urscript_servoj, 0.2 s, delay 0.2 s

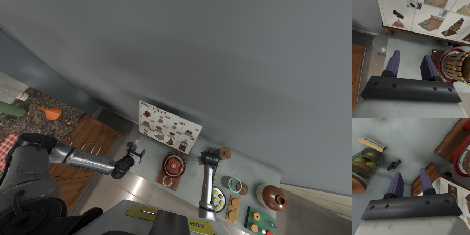R joints -19 -9 -2 103 -9 -83 -26, 277 -166 165, 3 1 -100, -44 90 0, 39. L joints 37 59 -119 122 -32 -63 -71, 242 259 241, 63 -13 -77, -21 -98 0, 50. Torso joints 680. Base. Head 11 69. Camera 215 11 1023, 36 7 -93, 19 -98 0
servoj([-0.3269, -0.1648, -0.0356, 1.8064, -0.1578, -1.4561, -0.4589]) # right
rq_move(149) # right
servoj([0.6460, 1.0223, -2.0731, 2.1243, -0.5631, -1.0986, -1.2372]) # left
rq_move(120) # left
set_torso([0.680])
set_base([0.000, 0.000, 0.0000])
set_head([0.1951, 1.1994])

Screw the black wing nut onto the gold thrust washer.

servoj([-0.2994, -0.1777, 0.0362, 1.7178, -0.1373, -1.2879, -0.2009]) # right
servoj([0.6460, 1.0230, -2.0733, 2.1233, -0.5636, -1.0972, -1.2367]) # left
set_base([0.000, 0.000, 0.0001])
